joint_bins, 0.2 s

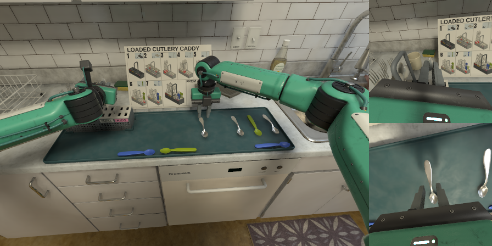R joints 90 22 -92 71 -89 88 48, 713 -120 983, 0 0 -100, 1 -100 0, 26. L joints 81 52 -82 117 10 -70 -113, 716 252 1136, 97 9 -23, 3 -97 -25, 9. Torso joints 646. Base. Head -3 41. Camera 140 -4 1445, 75 -4 -66, -6 -100 0

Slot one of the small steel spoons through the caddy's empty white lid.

128 128 128 128 128 128 128 60 127 121 131 106 134 139 130 0 128 128 128 128 128 128
